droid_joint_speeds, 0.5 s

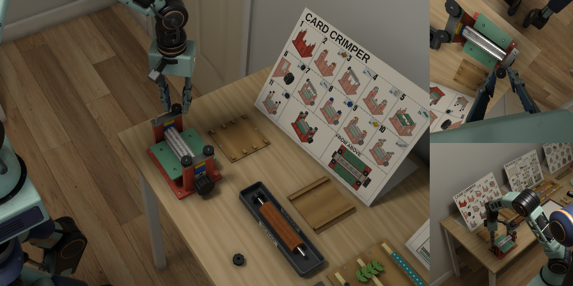R joints -27 29 -31 112 21 44 116, 481 17 144, 1 0 -100, -74 67 0, 33. Torso joints 376. Base. Camera 63 -766 1104, 35 51 -78, 83 -56 1

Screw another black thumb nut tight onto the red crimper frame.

[0.37, -0.08, 0.46, -0.01, -0.35, -0.05, -1.69, 0.76, 0.000, 0.000, 0.000, 0.000]
